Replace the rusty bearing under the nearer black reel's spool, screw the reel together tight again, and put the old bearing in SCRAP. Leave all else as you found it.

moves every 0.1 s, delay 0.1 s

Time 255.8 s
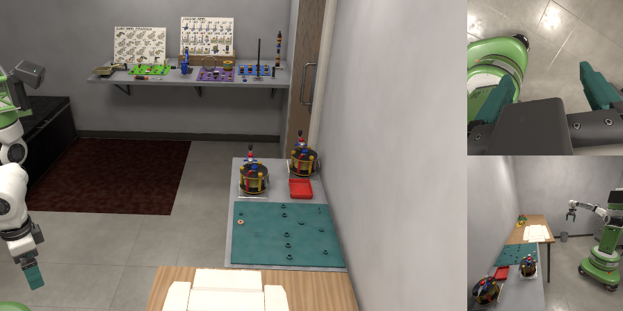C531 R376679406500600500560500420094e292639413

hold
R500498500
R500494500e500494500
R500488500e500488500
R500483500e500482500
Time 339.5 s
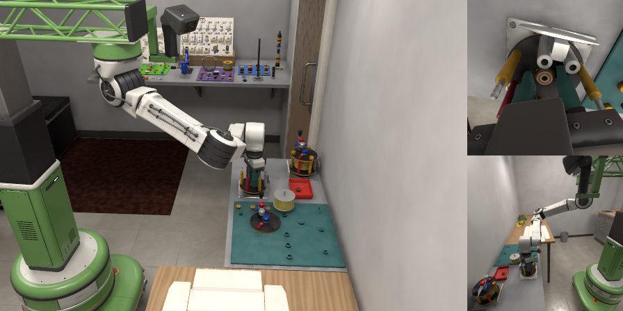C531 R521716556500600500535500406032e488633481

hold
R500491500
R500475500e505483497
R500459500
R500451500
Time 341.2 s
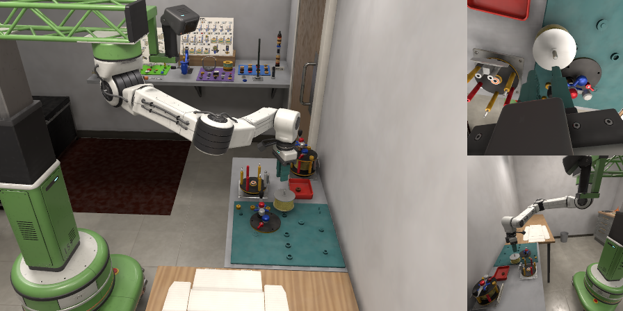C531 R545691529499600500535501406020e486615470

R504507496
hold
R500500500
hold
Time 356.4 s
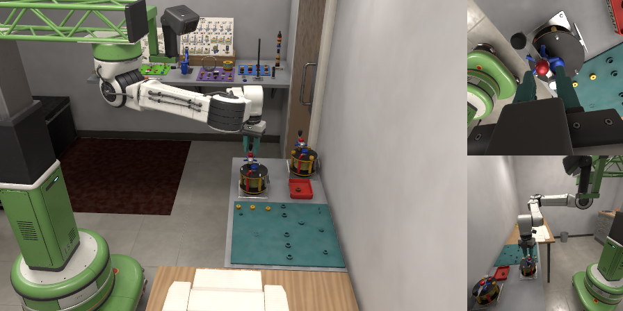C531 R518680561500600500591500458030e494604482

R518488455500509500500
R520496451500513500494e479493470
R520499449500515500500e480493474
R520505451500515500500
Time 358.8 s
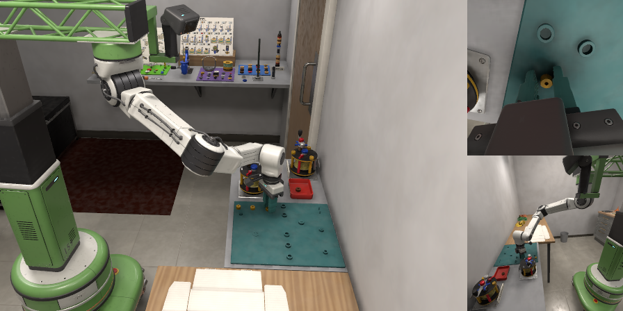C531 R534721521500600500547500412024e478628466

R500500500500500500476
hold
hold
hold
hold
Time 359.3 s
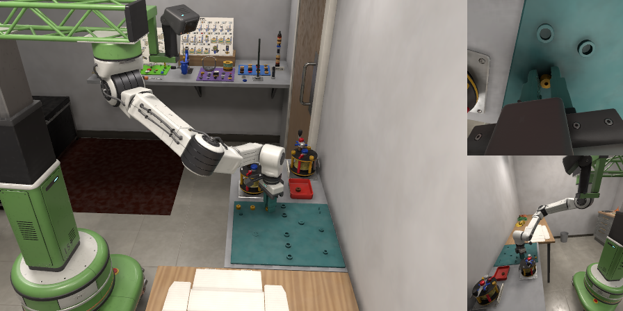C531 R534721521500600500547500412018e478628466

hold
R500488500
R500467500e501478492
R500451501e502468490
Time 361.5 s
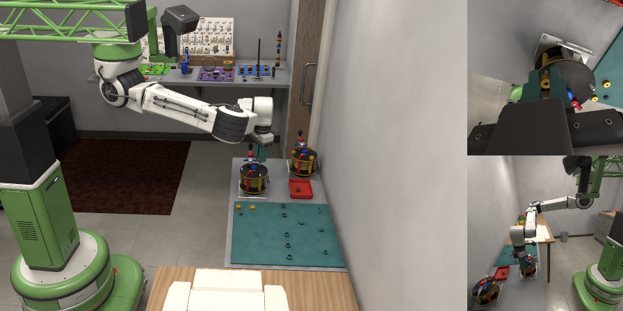C531 R528695567500600500547500412017e497617490

hold
R501499499
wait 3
R500505500
R500509501
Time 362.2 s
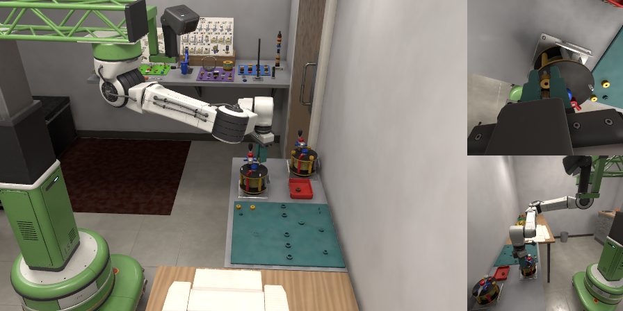C531 R528695567500600500547500412017e497617490

R499510501
R499507500
R500504500
R500501500
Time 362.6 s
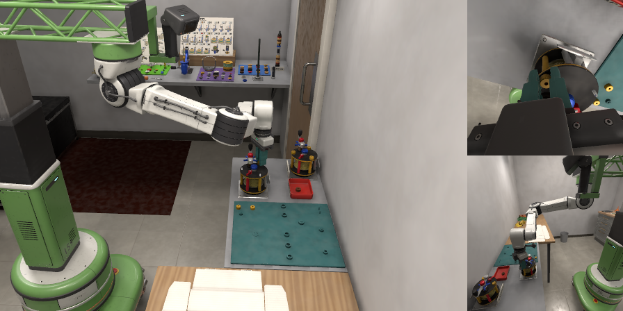C531 R528698567500600500547500412017e496619490

hold
hold
R500501499500500500510
R500501499500500500507
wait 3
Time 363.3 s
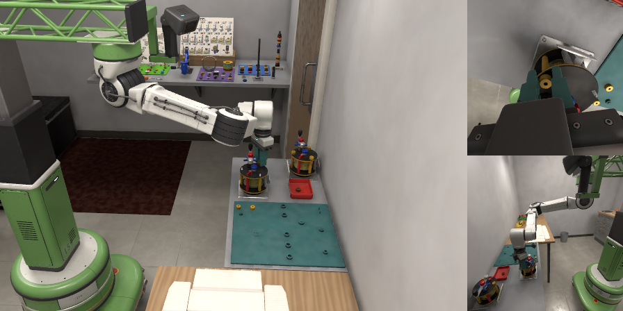C531 R528699567500600500547500412024e496619490

hold
R508499506500496500500
R523499514500488500500
R526499516500474500500e510492524
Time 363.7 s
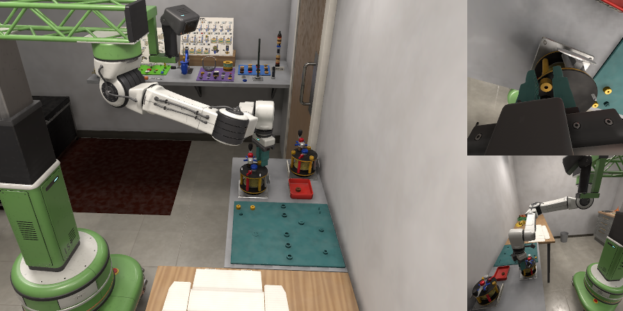C531 R531699569500600500551500414024e497619491

R514499509500458500500e507489515
R502499500500456500500e502491502
R497499493500467500500
R491500481500481500500
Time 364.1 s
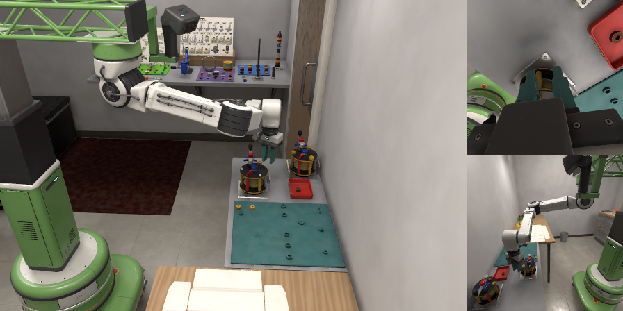C531 R536699571500600500588500452024e500616498

R484500463500492500500e487494463
R491500466500498500500
R504500489
R514500515
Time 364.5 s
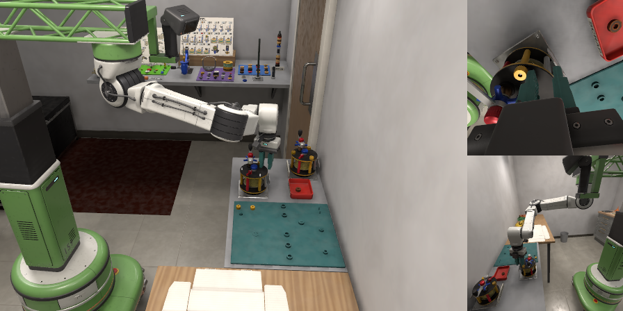C531 R533699560501600500593499462024e496614487

R506500528
R492499514
R483499481e492494478
R489500469
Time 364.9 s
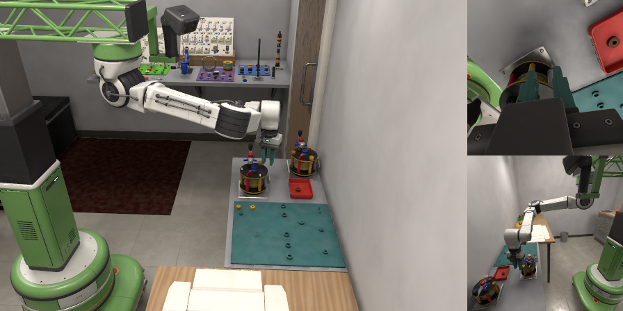C531 R535699567501600500593499462022e498615494

R505500489
R514500515
R506500528
R492499513
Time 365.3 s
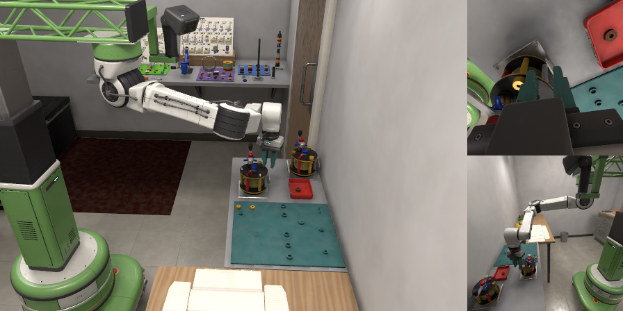C531 R536699564500600500593500462024e497614491

R483499480e492495478
R489499469
R505499489
R514500515
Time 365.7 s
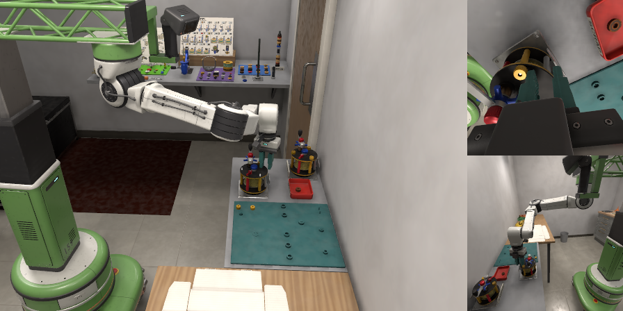C531 R533698560501600500592499462024e496614487

R505500528
R492499513
R484499480e492495478
R488500469
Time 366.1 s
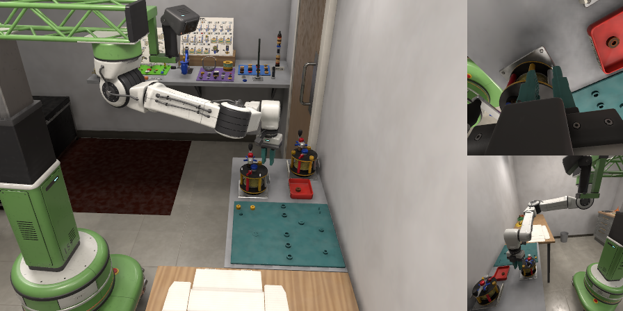C531 R535698567501600500593499462022e498615494

R505500489
R514500514
R506500528
R492499513
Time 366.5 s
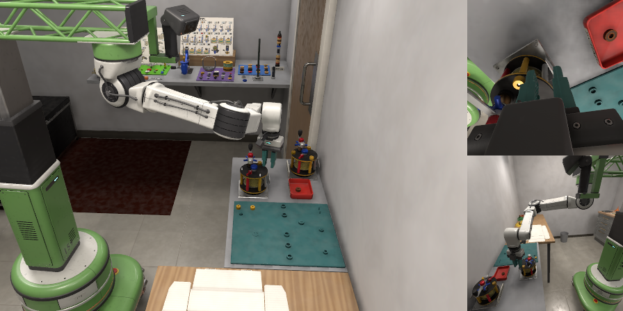C531 R536699565500600500593500462024e497614491

R483500480e492497479
R489500469e489493471
R505500489
R514500514
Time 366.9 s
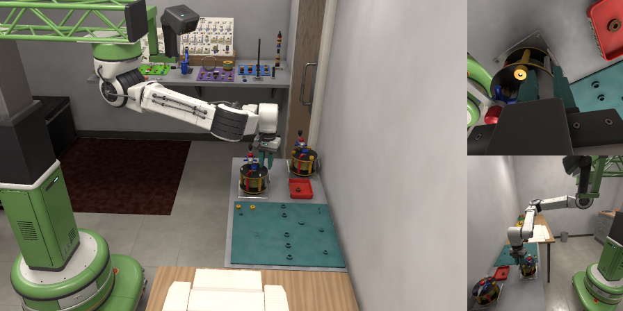C531 R533699560501600500592499462024e496614487

R505500528
R492499513
R484499480e492495478
R488500467e489494471
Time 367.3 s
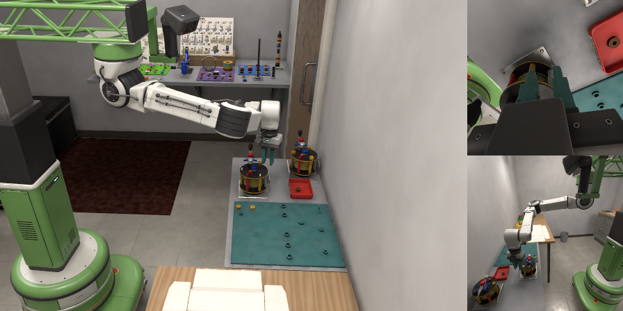C531 R535699567501600500593499462022e498615494

R502499484
R513499506
R508500518
R499500518
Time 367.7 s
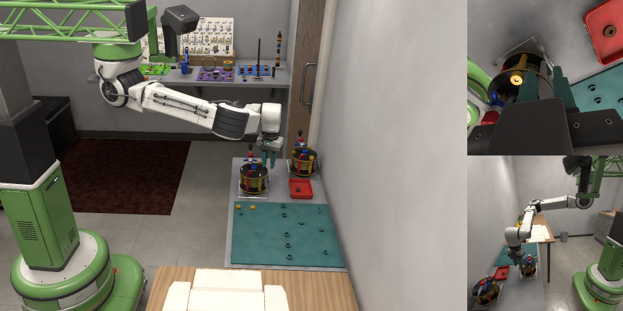C531 R536698562500600500593500462024e497614489

R493499511
R490499494
R485499477e490496475
R490500475e491494477
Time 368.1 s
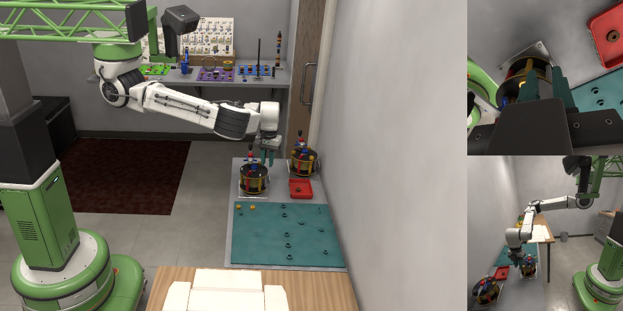C531 R534699564501600500592499462023e498615491

R506499492
R515499509
R509500520
R499500519
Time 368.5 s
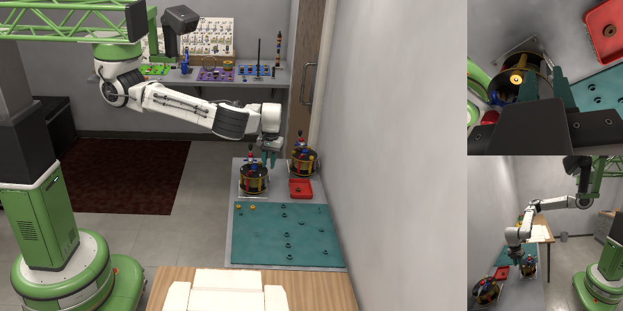C531 R536699562500600500593500462024e497614489

R493499512
R490499494
R485500476
R491500477e491496478
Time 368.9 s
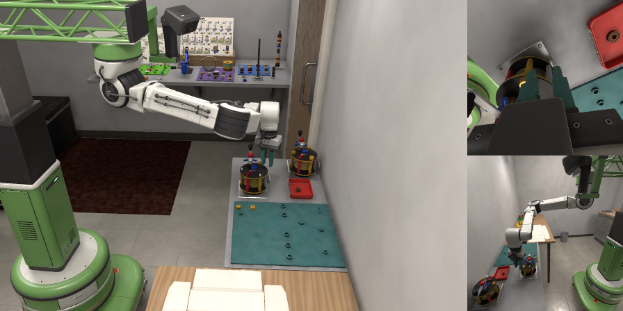C531 R534699564501600500592499462023e498614491

R506500495e501495501
R519499515500504501500
R518500528500511501500
R504500529500517500500
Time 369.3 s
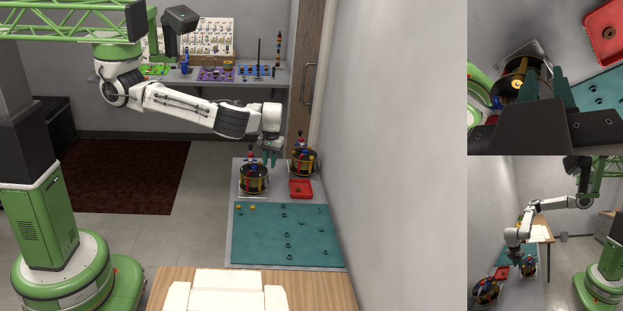C531 R537699564500600500591500458024e497614491

R486499524500519500500
R476500511500517500500
R477501495500512500500e495501486
R485502487500508500500
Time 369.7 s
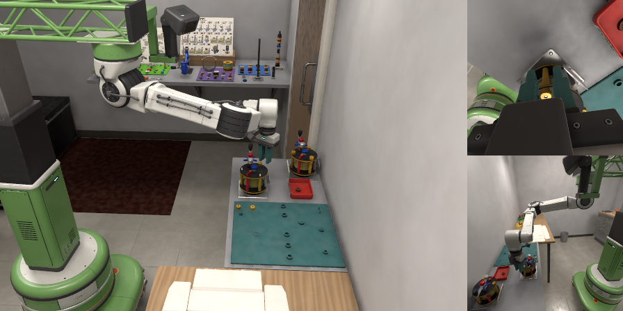C531 R532699572500600500578500437024e499617496

R492501490500504500500
R496501496
R499500498
hold
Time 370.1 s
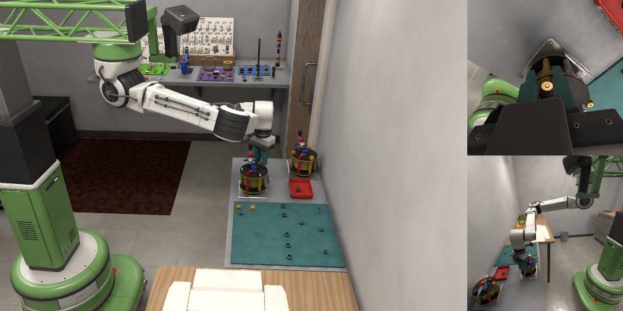C531 R529699568500600500574500433024e497617492

hold
R500499500
R500499500500500500476
hold
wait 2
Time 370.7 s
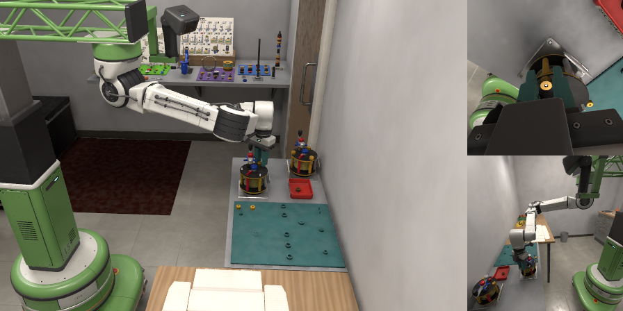C531 R529699568500600500574500433024e497617492

hold
hold
R500500500500502499500
R501500499500508499500
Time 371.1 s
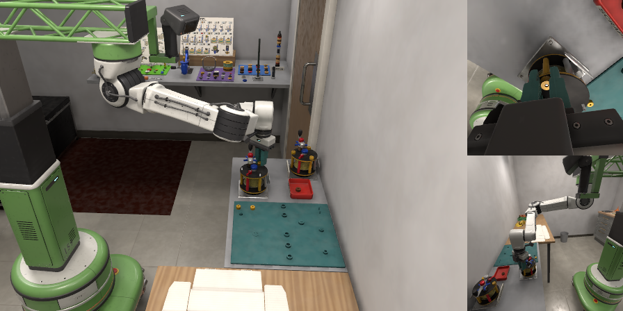C531 R529699568500600500574500433016e497617492

R501500499500515500500
R501500499500519500500
R501500499500520500500e499502499
R501500499500521500500
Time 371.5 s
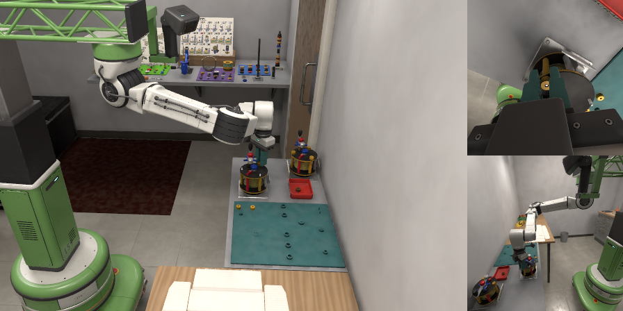C531 R529699568500600500558500419016e497619491

R501500498500521500500
R501500498500520500500
R501500498500520500500
R501500498500521500500
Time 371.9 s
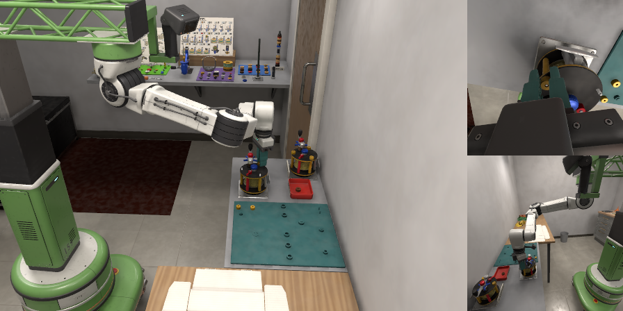C531 R529699567500600500533500406016e496620491

R501500498500522500500e499503499
R500500498500522500500
R500500498500521500500
R500500498500521500500
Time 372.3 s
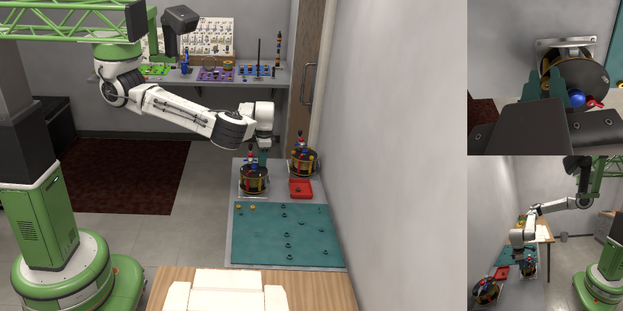C531 R529699567500600500505500400016e496622490

R500500498500520500500
R500500499500514500500
hold
hold
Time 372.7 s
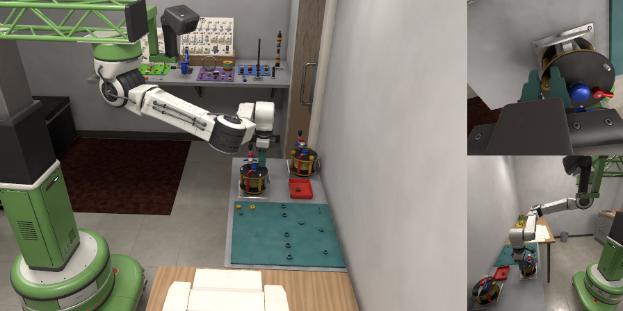C531 R529699566500600500483500401016e495624489

hold
hold
R500500500500501500510
R500500500500501500508
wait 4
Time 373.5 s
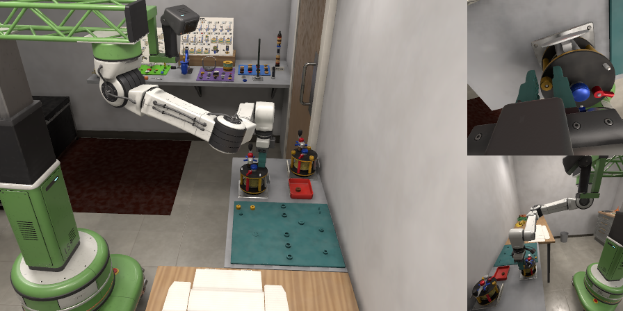C531 R529699566500600500482500402024e495624489

R500497500
R499487500e502490498
R502479497
R514482486
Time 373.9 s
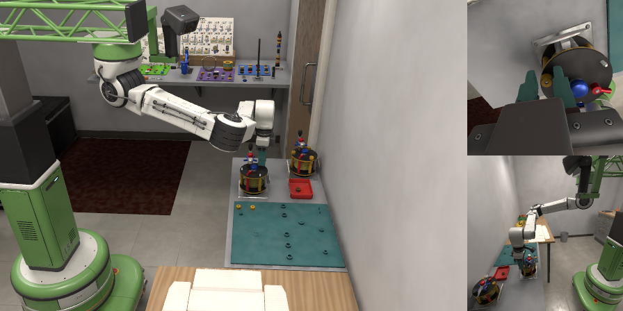C531 R529696566500600500482500402024e495623489

R524490472500499500500
R515496457500496500500e488492473
R498498449500492500500e480492461
R483499447500487500500e474491455
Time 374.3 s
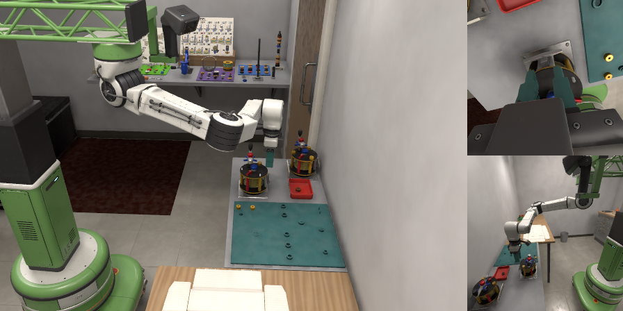C531 R536692553500600500486500401024e493619482

R474500450500483500500
R469501452500482500500
R468505455500482500500
R472520463499482500500e470500470
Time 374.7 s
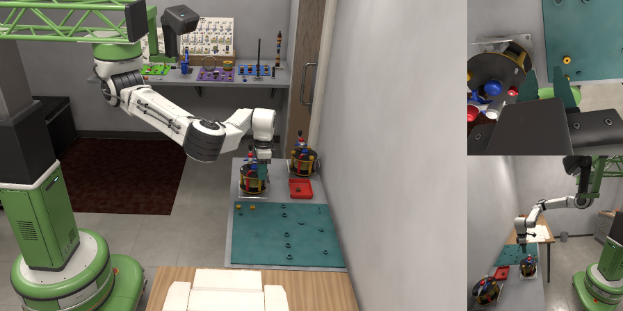C531 R525693532500600501510501400024e480616463

R478535472499482500500e478509482
R488544484500483501500e488518494
R495544494500485501500e497521503
R499532499500489500500e501514505
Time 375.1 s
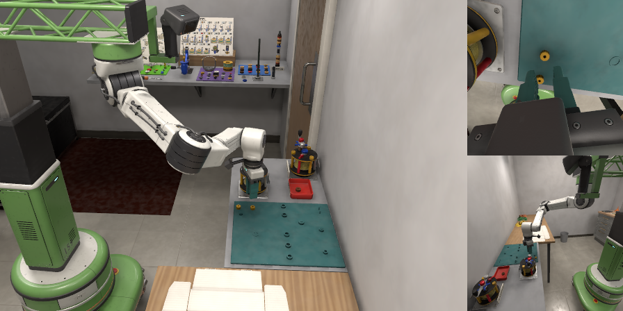C531 R517707521500600500535500406024e470620455

R500517500500494499500
hold
R500501500
hold
